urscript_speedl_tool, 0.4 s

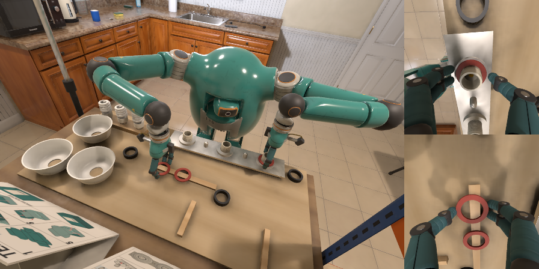R -93 554 442, 0 100 0, 34 0 94, 54, tips 0 -35 146, 12 36 147, -12 35 147. L 295 520 490, 1 100 1, -41 1 -91, 62, tips 0 39 145, 12 -39 146, -12 -40 147. Base. Camera 1462, 6 65 75, 100 -9 0

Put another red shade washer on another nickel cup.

speedl(in_tool([0.000, 0.000, 0.000, 0.00, 0.00, 0.00]), a=5) # right
rq_move(181) # right
set_thumb([0.000, 0.050, -0.016]) # right
set_index([0.000, -0.037, -0.010]) # right
set_middle([0.000, -0.034, -0.009]) # right
speedl(in_tool([0.000, 0.000, 0.000, 0.00, 0.00, 0.00]), a=5) # left
rq_move(116) # left
set_thumb([0.000, 0.000, 0.000]) # left
set_index([0.000, 0.000, 0.000]) # left
set_middle([0.000, 0.002, 0.000]) # left
set_base([0.000, 0.000, 0.000])
